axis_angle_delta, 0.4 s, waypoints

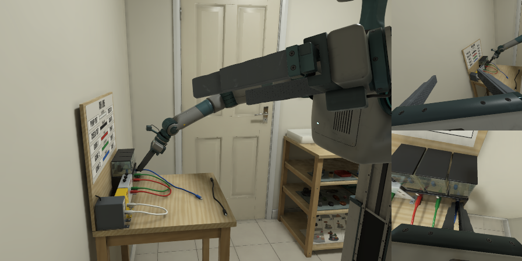R 727 -565 905, 60 -1 -80, -1 -100 0, 11. L 513 297 1349, 69 -68 -23, -72 -68 -16, 128. Base. Camera 613 655 1380, -13 -96 -23, -99 13 0

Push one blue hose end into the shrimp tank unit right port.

right position: -0.4 0.1 0.6; rotation: 0.80 0.36 0.48 0.4; gripper: 2.2
left position: -0.2 0.0 0.0; rotation: -0.64 -0.76 -0.16 0.1
base: 0.0 0.0 0.0
